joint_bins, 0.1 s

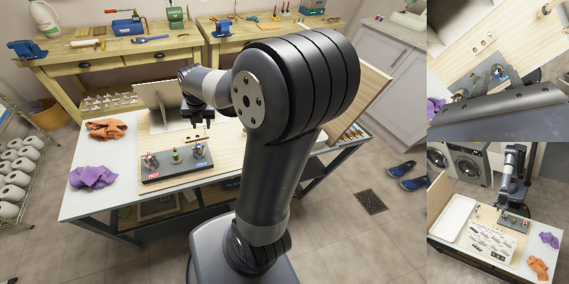R joints -9 17 95 -8 60 32, 470 37 198, 15 -9 -98, -35 -94 3, 42. Torso joints 523. Base. Head -17 52. Camera 13 131 682, 59 -18 -79, -30 -96 0

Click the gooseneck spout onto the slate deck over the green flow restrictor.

143 132 122 134 133 103 98 128 128 128 128 128 128
